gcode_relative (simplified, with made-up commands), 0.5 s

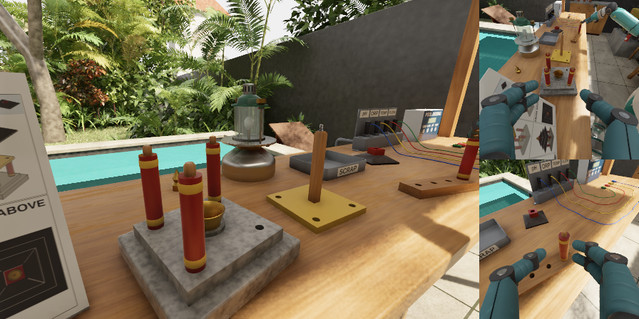R 536 -702 1004, 75 -39 -53, -45 -89 1, 40, tips 0 -29 146, 12 28 147, -12 28 147. L 378 174 1140, 36 -77 -53, -91 -42 -1, 63, tips 0 41 145, 12 -40 147, -12 -39 146. Base. Head -14 16. Camera 199 -23 1085, 93 -23 -28, -24 -97 0

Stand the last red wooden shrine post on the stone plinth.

T1 G91 G1 X4.4 Y-11.5 Z-4.5 A0.3 B0.0 C-1.9 S39.9
